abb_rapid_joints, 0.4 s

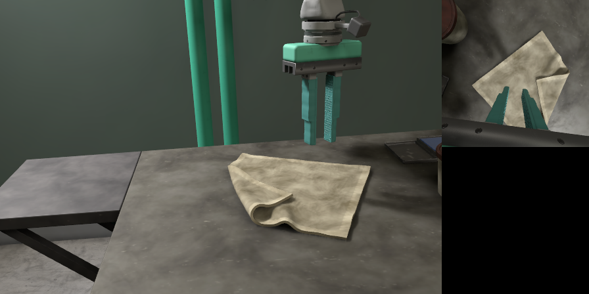R joints 113 85 -97 109 80 -84 23, 310 -493 103, 1 -6 -100, -45 -89 4, 30. Camera 734 -1176 389, -66 66 -35, 73 68 -7
MoveAbsJ [113.3,85.3,-97.1,109.2,79.9,-83.9,23.3], vmax, fine, tool0;
g_MoveTo 29.7;

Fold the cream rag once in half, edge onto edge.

MoveAbsJ [111.4,86.0,-93.5,94.4,85.6,-87.2,33.7], vmax, fine, tool0;
